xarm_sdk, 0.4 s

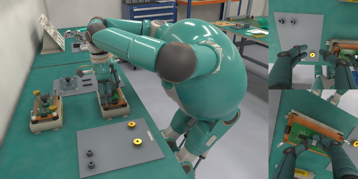R 403 -11 889, -6 1 -100, -45 89 3, 4, tips 0 -10 145, 12 6 145, -12 15 146. L 459 195 951, 1 0 -100, 1 -100 0, 31, tips 0 25 146, 12 -23 147, -12 -24 147. Base. Camera 520 891 1347, -21 -86 -46, -96 26 -5
right.set_servo_cartesian([403.4, -11.1, 889.3, 178.2, -2.9, -152.9])
right.set_gripper_position(24)
right.move_thumb(0.0, -10.4, 145.1)
right.move_index(11.5, 5.8, 145.5)
right.move_middle(-11.5, 14.8, 146.4)
left.set_servo_cartesian([458.9, 194.5, 951.3, 180.0, -0.3, 0.5])
left.set_gripper_position(212)
left.move_thumb(0.0, 24.9, 146.0)
left.move_index(11.5, -23.3, 146.7)
left.move_middle(-11.5, -24.1, 147.2)
base.move(0.0, 0.0, 0.0)

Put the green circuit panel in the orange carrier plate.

right.set_servo_cartesian([403.0, -11.3, 887.0, 177.8, -2.5, -152.8])
right.set_gripper_position(0)
right.move_thumb(0.0, -7.7, 144.0)
right.move_index(11.5, 6.3, 145.2)
right.move_middle(-11.5, 10.7, 145.2)
left.set_servo_cartesian([458.7, 194.6, 950.6, 180.0, -0.2, 0.5])
left.set_gripper_position(215)
left.move_thumb(0.0, 25.0, 145.9)
left.move_middle(-11.5, -24.2, 147.1)
base.move(0.0, 0.1, 0.0)
